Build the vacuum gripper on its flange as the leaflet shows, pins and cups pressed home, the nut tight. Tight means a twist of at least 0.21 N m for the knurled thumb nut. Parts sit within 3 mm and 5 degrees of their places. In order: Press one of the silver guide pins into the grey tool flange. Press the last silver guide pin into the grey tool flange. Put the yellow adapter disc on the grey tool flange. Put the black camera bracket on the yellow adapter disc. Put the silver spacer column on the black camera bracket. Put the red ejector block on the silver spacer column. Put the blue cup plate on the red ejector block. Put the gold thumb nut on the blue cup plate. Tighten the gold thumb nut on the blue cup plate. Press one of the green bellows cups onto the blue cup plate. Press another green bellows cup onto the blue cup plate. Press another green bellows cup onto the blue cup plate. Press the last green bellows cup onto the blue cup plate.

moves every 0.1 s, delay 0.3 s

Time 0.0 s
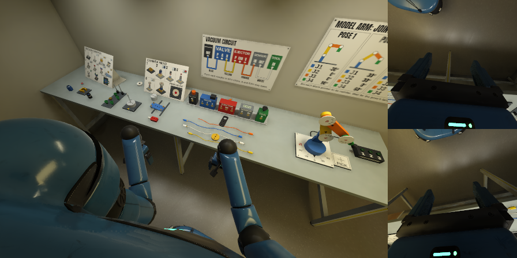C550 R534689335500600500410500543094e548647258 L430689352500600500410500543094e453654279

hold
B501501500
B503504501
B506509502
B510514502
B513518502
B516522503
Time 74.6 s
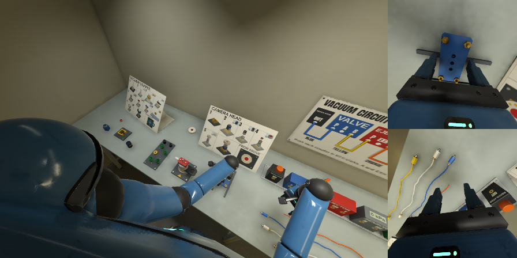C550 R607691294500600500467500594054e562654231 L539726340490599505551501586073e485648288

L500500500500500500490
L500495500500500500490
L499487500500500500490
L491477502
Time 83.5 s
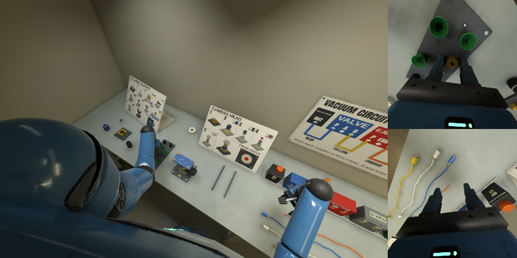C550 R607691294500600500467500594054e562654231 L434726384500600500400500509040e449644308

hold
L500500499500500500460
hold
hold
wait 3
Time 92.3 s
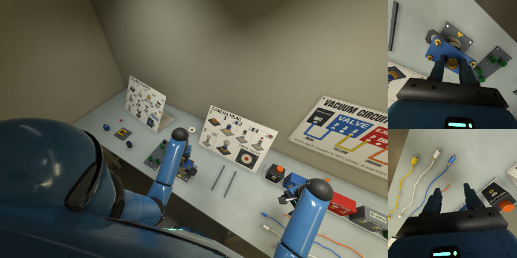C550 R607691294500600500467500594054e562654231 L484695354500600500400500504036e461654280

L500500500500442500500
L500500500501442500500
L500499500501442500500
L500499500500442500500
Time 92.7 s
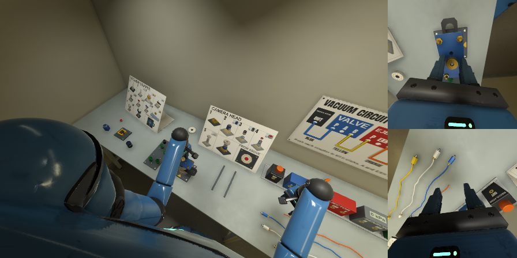C550 R607691294500600500467500594054e562654231 L484695354500600500434500425036e461654280

L500500500500441500500
L500500500500441500500
L500500499500442500500
L500500500500455500500
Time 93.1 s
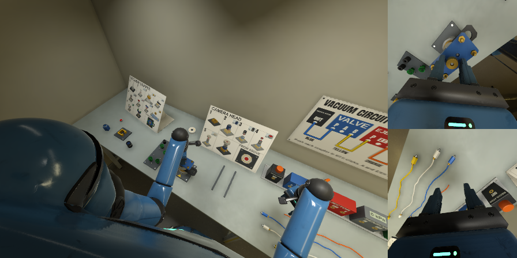C550 R607691294500600500467500594054e562654231 L484695354500600500517500401036e461654280

L500500500500479500500
hold
hold
L500499500500500500464
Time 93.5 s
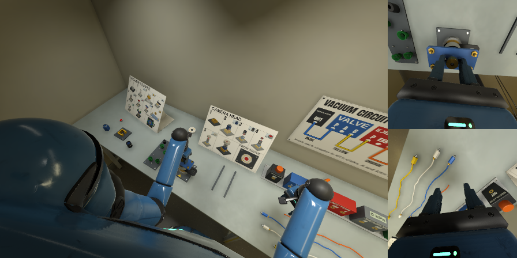C550 R607691294500600500467500594054e562654231 L484695354500600500585500447036e461654280

hold
hold
hold
hold
hold
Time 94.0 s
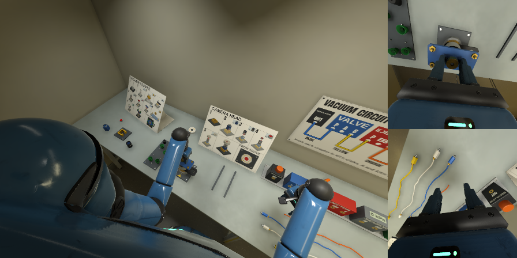C550 R607691294500600500467500594054e562654231 L484695354500600500586500449031e461654280

L500500500500504500500
L500500500500525500500
L500500500500547500500
L500500499500556500500
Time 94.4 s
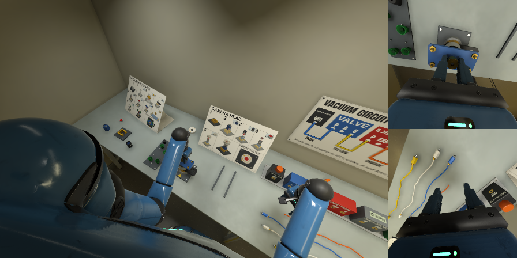C550 R607691294500600500467500594054e562654231 L484695354500600500585500448026e461654280

L500500499500558500500
L500500499500559500500
L500500499500559500500
L500500499500558500500
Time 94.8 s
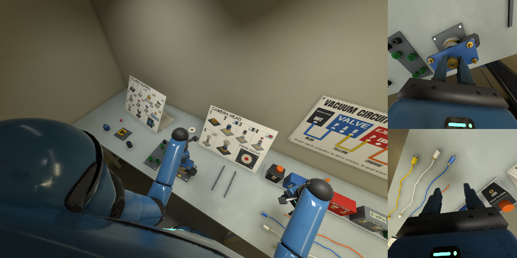C550 R607691294500600500467500594054e562654231 L484695354500600500532500405026e461654280

L500500499500558500500
L500500499500558500500
L500500499500558500500
L500500499500558500500
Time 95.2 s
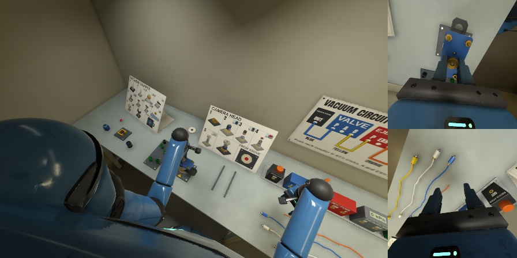C550 R607691294500600500467500594054e562654231 L484695354500600500437500422026e461654279

L500500499500559500500
L500500499500559500500
L500500499500558500500
L499500499500558500500
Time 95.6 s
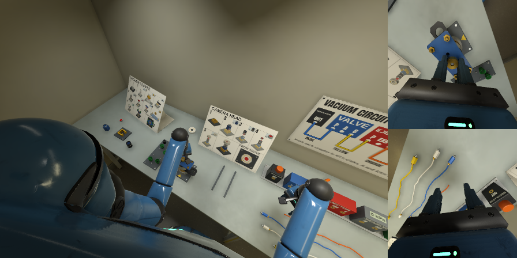C550 R607691294500600500467500594054e562654231 L484695354500600500400500500026e461654279

L499500499500559500500
L499500499500559500500
L499500499500558500500
L499500499500558501500
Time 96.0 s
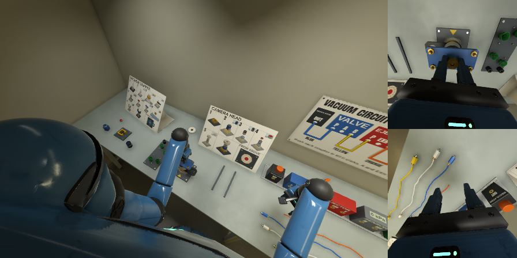C550 R607691294500600500467500594054e562654231 L484695354500600500429500570026e461654279

L499500499500558501500
L499500499500558500500
L499500499500558500500
L499500499500559500500
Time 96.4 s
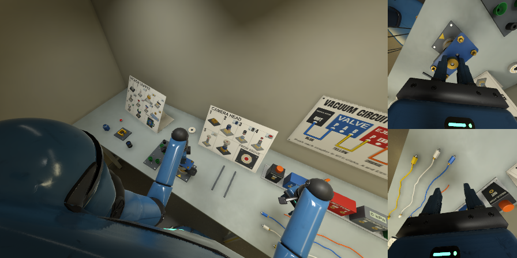C550 R607691294500600500467500594054e562654231 L484695354500600500521500598026e461654279

L499500500500559500500
L499500500500558500500
L499500500500554500500
L500500500500534500500
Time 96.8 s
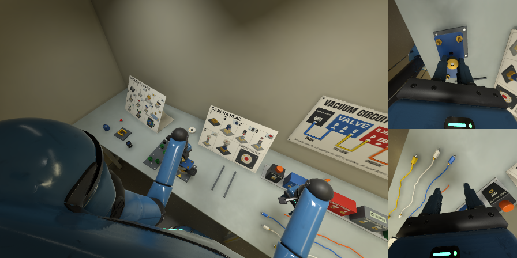C550 R607691294500600500467500594054e562654231 L484695354500600500584500555026e461654279

hold
hold
L499500500500500500500
hold
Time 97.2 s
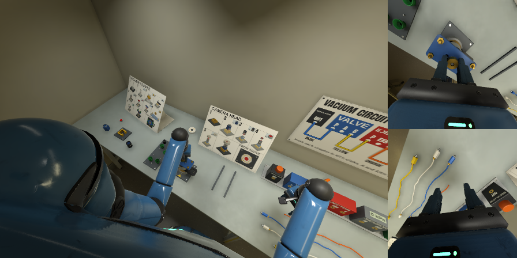C550 R607691294500600500467500594054e562654231 L484695354500600500600500495026e461654280

hold
L500500500500500500515
L500500500500500500510
hold
hold
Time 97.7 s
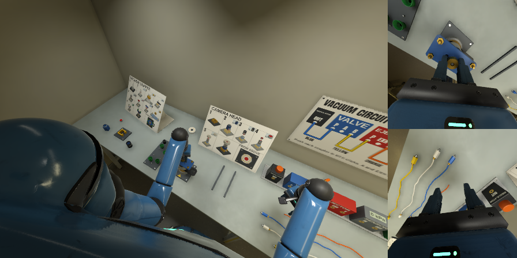C550 R607691294500600500467500594054e562654231 L484695354500600500600500495026e461654280

hold
hold
L500500499500496500500
L499500499500475500500
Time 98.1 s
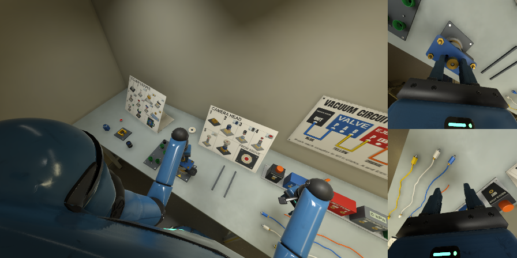C550 R607691294500600500467500594054e562654231 L484695354500600500600500495036e461654280

L499499500500453500500
L500499500500444500500
L500500500500442500500
L500500500500442501500
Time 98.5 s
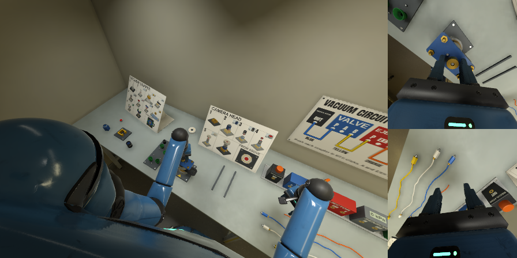C550 R607691294500600500467500594054e562654231 L484695354500600500598500521036e461654280

L500500500500442501500
L500499500500442500500
L500500500500441500500
L500500500500441500500
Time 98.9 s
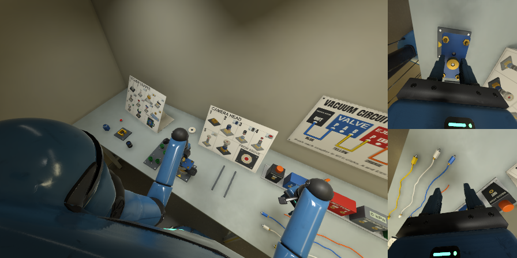C550 R607691294500600500467500594054e562654231 L484695354500600500546500589036e461654280

L500500500500442500500
L500499500500442500500
L500499500500442500500
L500500500500442500500
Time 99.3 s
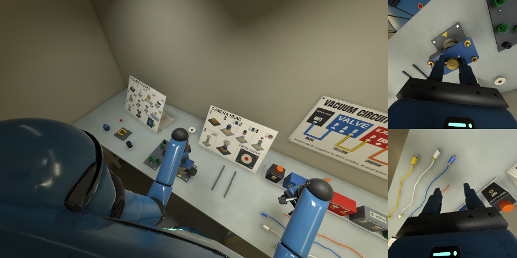C550 R607691294500600500467500594054e562654231 L484695354500600500449500586036e461654280

L500500500500442500500
L500500500500442500500
L500500500500442500500
L500500499500441500500
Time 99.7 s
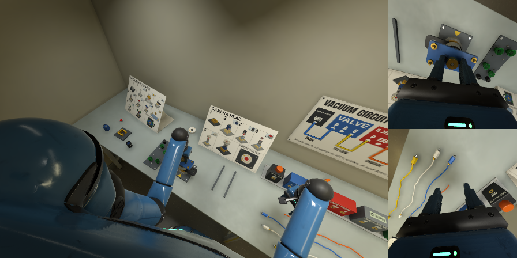C550 R607691294500600500467500594054e562654231 L484695354500600500401500515036e461654280

L500499499500441500500
L500499500500442500500
L500500500500442500500
L500500500500442500500
